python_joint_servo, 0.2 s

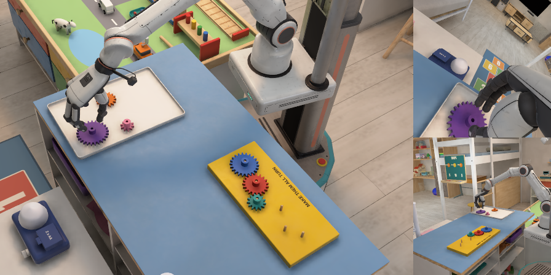R joints -8 31 84 -6 34 -12, 782 133 70, -2 0 -100, 98 17 -2, 38, tips 21 37 176, 33 97 178, 9 96 178, -14 57 94, -31 55 85. Torso joints 377. Camera 949 1374 1455, -28 -58 -77, -93 37 5
arm.servo_j([-0.147, 0.536, 1.468, -0.112, 0.589, -0.202])
arm.gripper.move(0.038)
arm.move_thumb(0.021, 0.037, 0.176)
arm.move_index(0.033, 0.097, 0.178)
arm.move_middle(0.009, 0.096, 0.178)
arm.move_ring(-0.014, 0.057, 0.094)
arm.move_little(-0.031, 0.055, 0.085)
torso.move(0.377)

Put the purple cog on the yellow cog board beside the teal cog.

arm.servo_j([-0.146, 0.535, 1.471, -0.116, 0.577, -0.195])
arm.gripper.move(0.039)
arm.move_thumb(0.021, 0.036, 0.176)
arm.move_index(0.034, 0.097, 0.178)
arm.move_little(-0.030, 0.055, 0.085)
